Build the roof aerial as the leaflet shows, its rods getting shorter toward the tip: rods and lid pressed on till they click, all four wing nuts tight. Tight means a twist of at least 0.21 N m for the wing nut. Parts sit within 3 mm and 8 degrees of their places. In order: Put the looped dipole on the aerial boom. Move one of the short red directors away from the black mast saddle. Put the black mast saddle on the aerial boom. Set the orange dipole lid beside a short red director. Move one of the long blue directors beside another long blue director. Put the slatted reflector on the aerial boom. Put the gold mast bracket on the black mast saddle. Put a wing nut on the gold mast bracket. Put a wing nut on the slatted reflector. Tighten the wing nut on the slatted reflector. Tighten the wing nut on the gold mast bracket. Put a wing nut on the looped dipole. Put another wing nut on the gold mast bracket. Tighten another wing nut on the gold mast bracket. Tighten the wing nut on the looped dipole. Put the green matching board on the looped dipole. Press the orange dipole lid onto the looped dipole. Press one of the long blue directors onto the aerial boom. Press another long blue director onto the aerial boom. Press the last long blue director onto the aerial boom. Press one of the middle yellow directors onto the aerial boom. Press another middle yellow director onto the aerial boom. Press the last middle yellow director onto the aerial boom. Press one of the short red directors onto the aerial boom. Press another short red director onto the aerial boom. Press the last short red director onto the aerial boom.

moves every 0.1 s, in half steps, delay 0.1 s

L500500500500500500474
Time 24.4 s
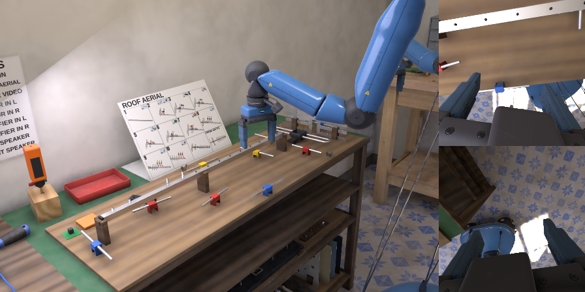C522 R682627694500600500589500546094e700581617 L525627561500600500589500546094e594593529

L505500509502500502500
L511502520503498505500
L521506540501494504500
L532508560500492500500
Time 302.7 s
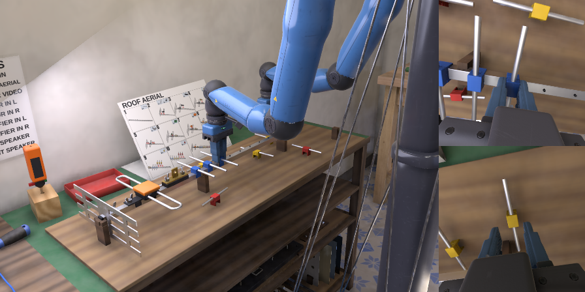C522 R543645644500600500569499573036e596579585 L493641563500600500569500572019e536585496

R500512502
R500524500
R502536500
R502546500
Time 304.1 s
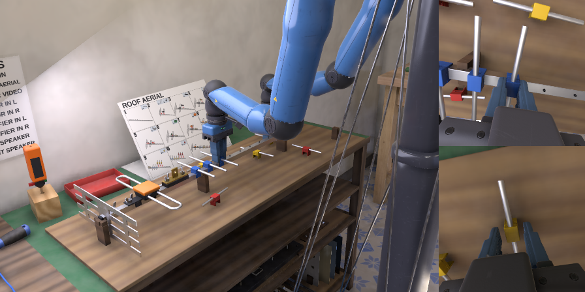C522 R544657644500600500569499573036e595578587 L493641563500600500569500572019e536585496

R498500502
hold
hold
L498500502
hold
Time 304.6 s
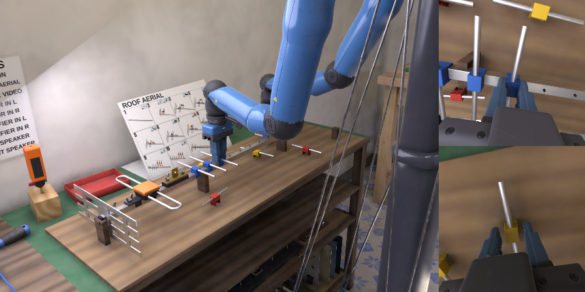C522 R543657644500600500569499573036e595578587 L493641563500600500569500572019e536585496

hold
hold
L500500500500500500500
hold
hold
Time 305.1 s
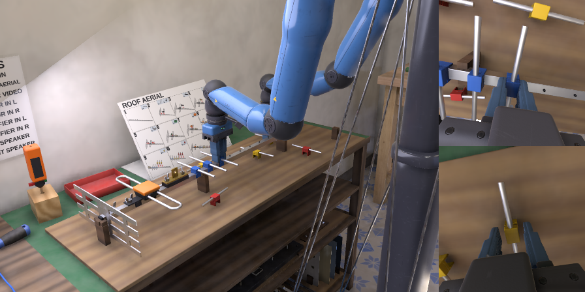C522 R543657645500600500569499573036e595578587 L493641563500600500569500572019e536585496

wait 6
R500500500500500500464 L500500500500500500514
L500500500500500500512
hold
hold
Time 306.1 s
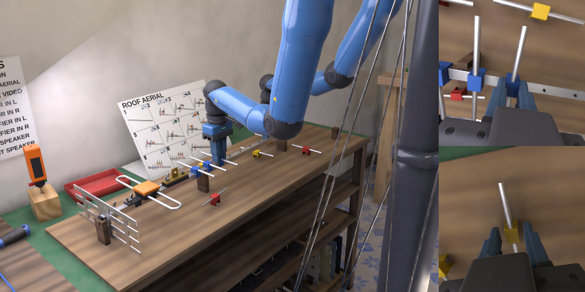C522 R543657645500600500569499573035e595578587 L493641563500600500569500572019e536585496

hold
hold
R500496500 L500496500502500500500
R500488500 L500492500507500505500
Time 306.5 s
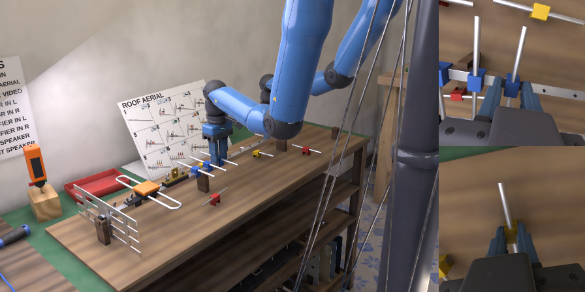C522 R543657645500600500569499573019e595578587 L493641563500600500569500572031e536585496

R500472500 L498476502511500508500
R500452498 L498446502513500508500
R500430498498500500500 L500418502511500508500
R500408498 L498398500511500508500
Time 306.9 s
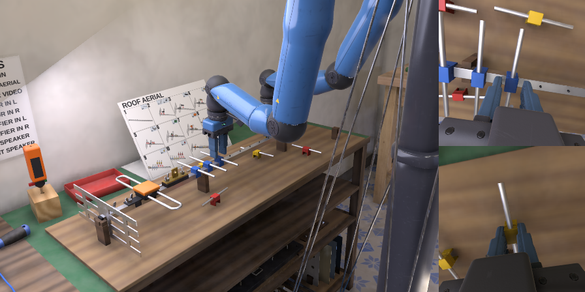C522 R543651645500600501569499573019e596579586 L492635563495600507569498572031e538586493

R495400493 L495392491511500508500
R487410480 L490402474511500508500
R477428459 L482422452509500508500
R464450437 L474446427507500509500
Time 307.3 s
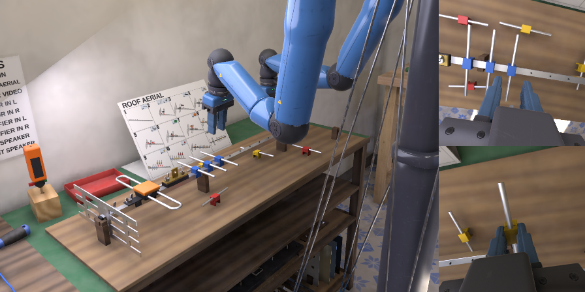C522 R542631643500600500569500572019e596579584 L491612561489598516569496572031e539586491

R453474419 L468466401504500511500
R446494403 L463484382498498510500
R441504394 L461492374492498509500
R439506392 L461494374492498511500
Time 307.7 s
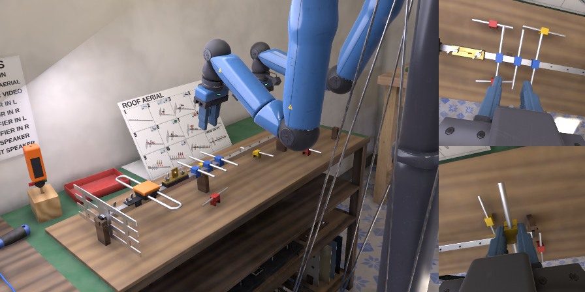C522 R532624626501600500569499573019e594581578 L485604541482597519569499572031e545588482

R439508392 L463496374490498510500
R439508394500502502500 L463496372488498508500
R439508394 L461496372487498506500
R439510394 L461496372486496508500
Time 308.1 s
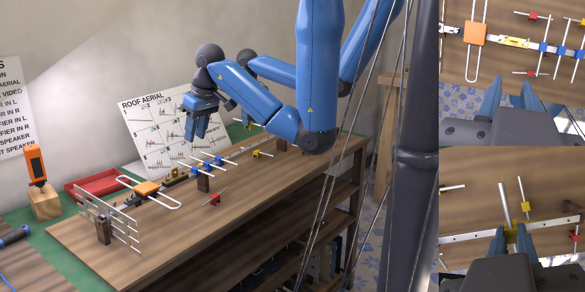C522 R519625602501600501569499572019e590581570 L476603513475596513569508572031e553587476

R442512401 L464504380485496506500
R450518414 L471520398487498496500
R461524432 L481540422490498490500
R471528454 L489560447492500486500
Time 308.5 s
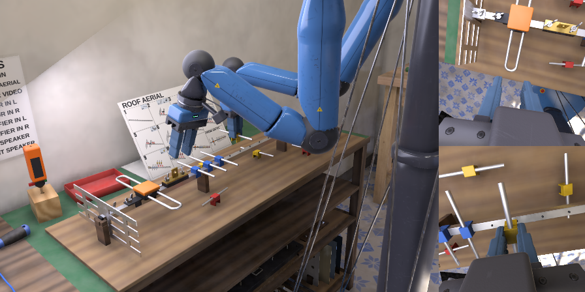C522 R506629580501600501569499572019e584579564 L469604488474596504567515572031e553588478

R484528473 L497572471494500487500
R494522489 L500574488496498487500
R500514498 L505564497499500482500
L508544499499500473500
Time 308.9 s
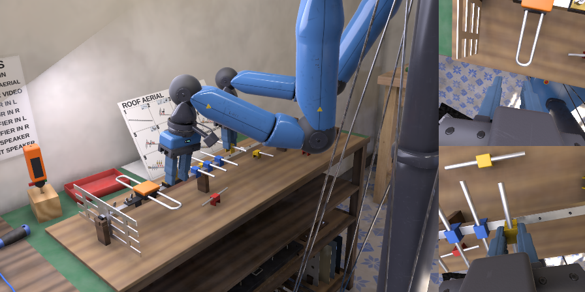C522 R502635573500600500570500572019e581578562 L467619480484599501568511572031e552588479

L508524499499500473500
R498500500 L504510501
hold
hold
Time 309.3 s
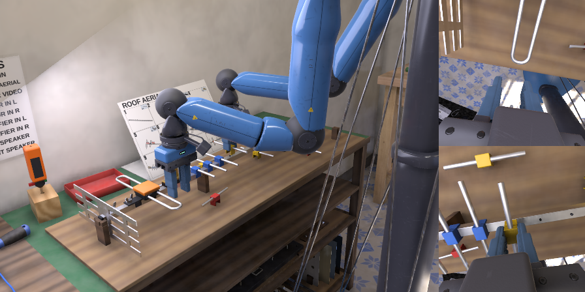C522 R502635573500600500569500572019e581578562 L469625480500600500570500572031e546588479

hold
hold
hold
R500498498
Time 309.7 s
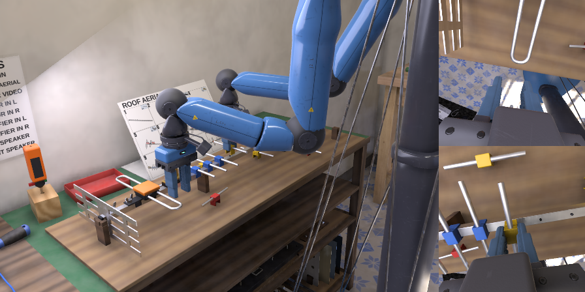C522 R502635573500600500569500572019e581578562 L469625480500600500570500572031e546588479

R502498498
hold
hold
hold
R498502500
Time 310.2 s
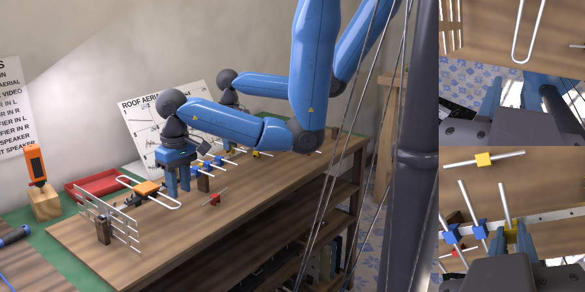C522 R503635573500600500569500572019e582578562 L469625480500600500570500572031e546588479

R498504498
R498506498
R500508500
R500510500
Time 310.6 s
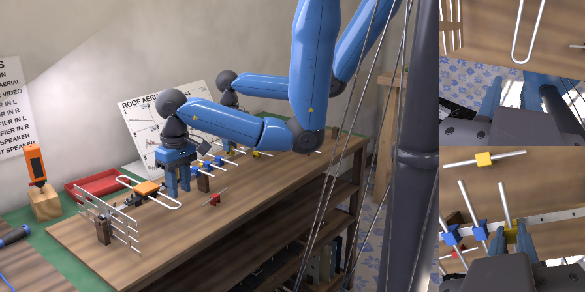C522 R502636573500600500569500572019e581578562 L469625480500600500570500572031e546588479

R500510500
R500510500
R500510500
R502510500
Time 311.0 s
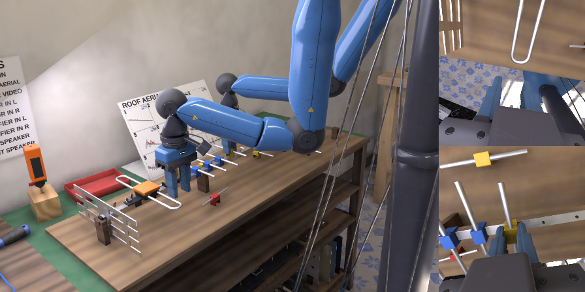C522 R502639573500600500569500572019e581578562 L469625480500600500570500572031e546588479

R500510500
R500510498
R502510498
R502510500
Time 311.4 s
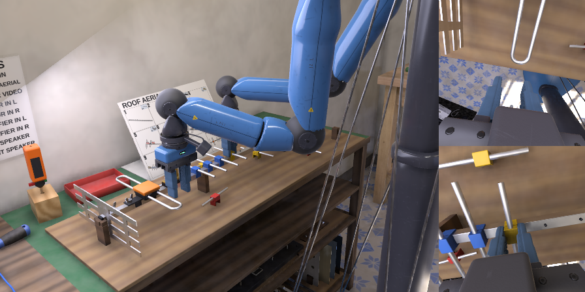C522 R502641572500600500569500572019e581578562 L469625480500600500570500572031e546588479

R502510500
R502510500498500500500
hold
hold
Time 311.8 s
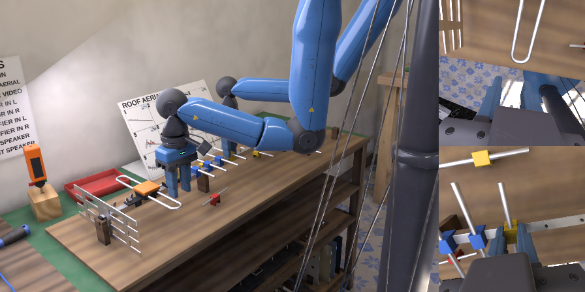C522 R502641572500600500569500572019e581578562 L469625480500600500570500572031e546588479

R498500502500500500500
hold
hold
hold
R500500500500500500500
